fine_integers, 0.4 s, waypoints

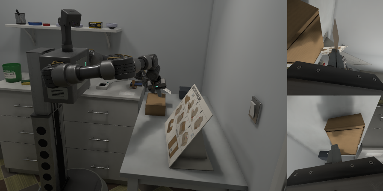R 624 23 142, 24 48 -84, -97 6 -24, 0. L 608 184 155, 66 -73 -16, 23 -1 97, 0. Base. Camera 573 -1349 628, -4 94 -34, 100 5 4
62414,2310,14169,-18345,18319,2420,0,60820,18376,15473,15771,7680,4156,25,0,0,0

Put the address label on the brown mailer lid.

62441,2327,14162,-18343,18318,2419,0,56921,11387,14754,15818,7832,3999,23,-7,0,-2
